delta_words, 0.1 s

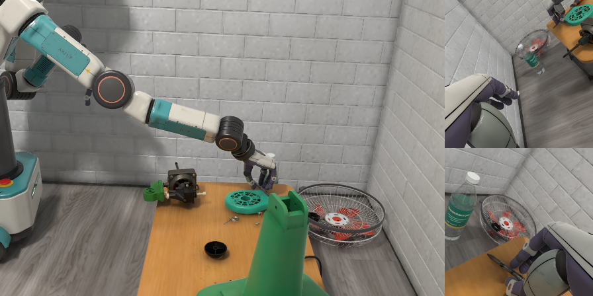R 131 658 1202, 3 100 6, 89 -5 45, 13, tips 15 34 121, 21 61 122, 4 63 122, -12 62 120, -28 62 107. L -350 493 1413, 0 100 0, -98 0 -21, 93, tips 15 10 122, 21 -103 119, 4 -105 123, -13 -106 119, -28 -101 98. Camera 951, 2 41 91, 100 -4 0

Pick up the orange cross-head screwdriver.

R right 0 close 5t500503500i500499500m500496500r500495500l501498500 L right 0
